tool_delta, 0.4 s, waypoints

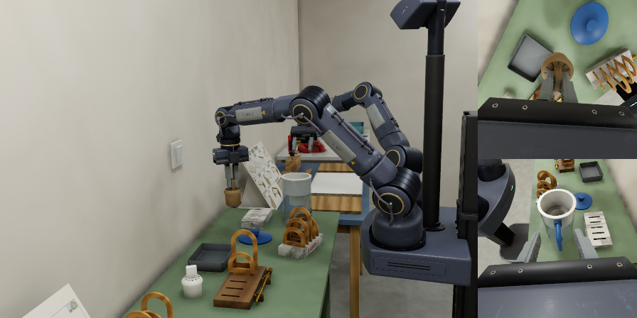R 246 357 1887, -22 58 -79, -96 0 27, 56. L -41 384 1482, 0 100 1, 95 0 31, 11. Base. Camera 628, -1 20 98, 100 5 0

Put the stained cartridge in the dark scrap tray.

R500500500 L459423542500500480489 B500500500
